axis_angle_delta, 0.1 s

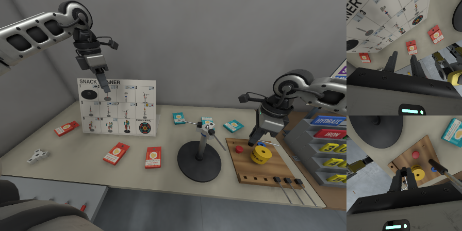R 473 -154 174, 0 1 -100, 99 -14 0, 15. L 419 420 302, 0 0 -100, -50 -87 0, 36. Base. Head 20 40. Camera 120 29 507, 72 26 -64, 34 -94 0

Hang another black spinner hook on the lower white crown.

right position: 0.0 4.8 3.1; rotation: 0.00 0.00 1.00 24.0; gripper: 0.0
left position: 0.0 0.0 0.0; rotation: -0.98 0.17 0.11 0.1
base: 0.0 0.0 0.0
